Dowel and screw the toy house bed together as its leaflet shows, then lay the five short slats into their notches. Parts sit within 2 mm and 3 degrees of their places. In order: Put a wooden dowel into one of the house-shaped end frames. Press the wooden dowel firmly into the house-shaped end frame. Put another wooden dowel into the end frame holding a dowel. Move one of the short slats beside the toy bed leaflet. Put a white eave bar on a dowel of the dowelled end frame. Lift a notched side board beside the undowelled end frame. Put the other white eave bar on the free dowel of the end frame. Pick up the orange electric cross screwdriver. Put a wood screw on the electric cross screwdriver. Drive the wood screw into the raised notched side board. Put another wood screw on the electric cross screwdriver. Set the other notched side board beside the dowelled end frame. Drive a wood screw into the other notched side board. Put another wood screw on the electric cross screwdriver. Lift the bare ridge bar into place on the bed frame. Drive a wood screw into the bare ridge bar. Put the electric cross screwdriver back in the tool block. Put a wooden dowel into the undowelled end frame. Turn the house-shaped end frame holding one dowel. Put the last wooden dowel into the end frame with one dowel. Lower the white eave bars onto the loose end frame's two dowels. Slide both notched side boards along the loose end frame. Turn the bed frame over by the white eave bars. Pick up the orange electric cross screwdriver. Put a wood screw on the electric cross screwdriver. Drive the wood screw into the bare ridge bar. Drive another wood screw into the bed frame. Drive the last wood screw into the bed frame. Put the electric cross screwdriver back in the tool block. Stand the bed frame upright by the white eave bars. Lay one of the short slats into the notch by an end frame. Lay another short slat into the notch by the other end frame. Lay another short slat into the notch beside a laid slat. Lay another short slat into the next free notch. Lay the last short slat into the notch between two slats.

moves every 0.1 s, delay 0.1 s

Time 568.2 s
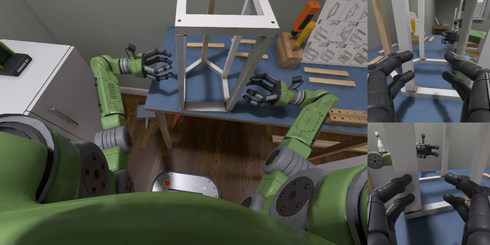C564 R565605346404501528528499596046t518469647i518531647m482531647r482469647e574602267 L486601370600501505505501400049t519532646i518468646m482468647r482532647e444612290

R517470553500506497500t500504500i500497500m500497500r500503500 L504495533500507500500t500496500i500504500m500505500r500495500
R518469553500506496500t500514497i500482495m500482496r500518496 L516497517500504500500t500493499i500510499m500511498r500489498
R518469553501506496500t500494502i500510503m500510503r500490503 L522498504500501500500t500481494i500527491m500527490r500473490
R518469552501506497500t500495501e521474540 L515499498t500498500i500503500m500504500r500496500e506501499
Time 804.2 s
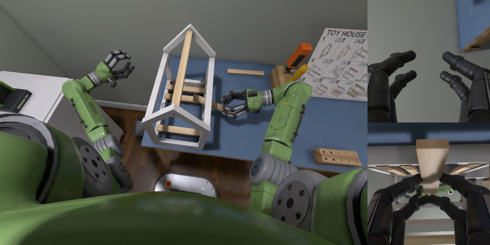C564 R538630339412546510488499401023t518485646i518524646m482506642r482496642e561606262 L436619392574500567500600500040t518528646i518472646m482472647r482528647e433624286

R445500506t500528484m500473482
R452500505
R460500504
R469499504
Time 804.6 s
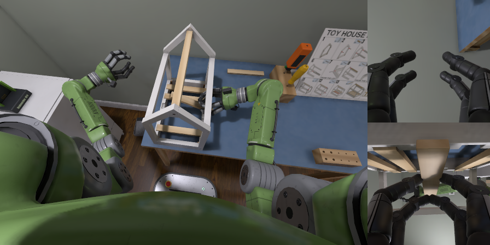C564 R517630342411545510488499401023t518485646i518524646m482506642r482496642e556610261 L436619392574500567500600500040t518528646i518472646m482472647r482528647e433624286

R477499502t500529484i500456476m500472481r500527481
R488499501
Rt500527486i501459479m500474484r500524484
R500500499t500520491i501467486m500482490r500517491
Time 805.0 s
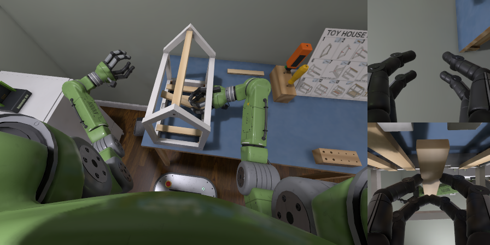C564 R511630343411545510488499401023t518485646i518524646m482506642r482496642e555611261 L436619392574500567500600500040t518528646i518472646m482472647r482528647e433624286

Rt500514494i501476491m500490495r500508496
R501499499t500513495i501478492m500492496r500507497
R504499499500501500500i501478492
R505500499500501499500i501478492
